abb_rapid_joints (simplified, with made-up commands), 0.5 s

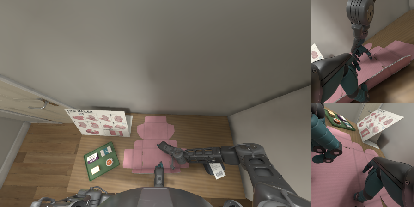R joints 28 38 -111 97 -27 -32 74, 185 -62 17, -1 1 -100, 55 83 0, 46, tips 14 7 124, 15 92 126, 6 45 63, -10 43 56. L joints -12 15 -96 86 -59 -84 109, 42 -39 60, 14 -1 -99, -99 2 -14, 29, tips 16 -16 107, 16 -77 107, 6 -43 74, -10 -40 66. Torso joints 713. Base. Head 0 69. Camera 216 0 951, 36 0 -93, 0 -100 0
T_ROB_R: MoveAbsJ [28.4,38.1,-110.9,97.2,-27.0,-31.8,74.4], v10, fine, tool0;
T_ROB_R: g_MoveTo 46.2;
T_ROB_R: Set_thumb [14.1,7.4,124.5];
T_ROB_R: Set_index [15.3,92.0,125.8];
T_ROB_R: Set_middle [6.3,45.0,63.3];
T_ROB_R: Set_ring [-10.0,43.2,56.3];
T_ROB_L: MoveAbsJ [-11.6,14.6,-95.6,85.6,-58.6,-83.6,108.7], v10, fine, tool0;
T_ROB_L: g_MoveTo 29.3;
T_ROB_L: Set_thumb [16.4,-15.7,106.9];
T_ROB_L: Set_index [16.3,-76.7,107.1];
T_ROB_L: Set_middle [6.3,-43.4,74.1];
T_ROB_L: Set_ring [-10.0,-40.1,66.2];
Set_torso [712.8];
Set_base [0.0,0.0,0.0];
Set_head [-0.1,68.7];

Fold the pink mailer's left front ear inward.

T_ROB_R: MoveAbsJ [27.1,37.4,-110.4,94.4,-28.4,-31.3,75.5], v30, fine, tool0;
T_ROB_R: g_MoveTo 30.8;
T_ROB_R: Set_thumb [15.5,15.4,124.3];
T_ROB_R: Set_index [15.9,81.0,126.8];
T_ROB_R: Set_middle [6.3,45.0,62.9];
T_ROB_R: Set_ring [-10.0,43.2,55.3];
T_ROB_L: MoveAbsJ [-13.7,15.1,-96.8,87.4,-60.5,-86.0,108.3], v60, fine, tool0;
T_ROB_L: g_MoveTo 28.4;
T_ROB_L: Set_thumb [16.4,-16.7,106.9];
T_ROB_L: Set_index [16.3,-76.8,107.2];
T_ROB_L: Set_middle [6.3,-43.4,73.5];
T_ROB_L: Set_ring [-10.0,-40.1,66.0];
Set_torso [711.7];
Set_base [0.1,-0.1,0.0];
Set_head [0.0,68.7];
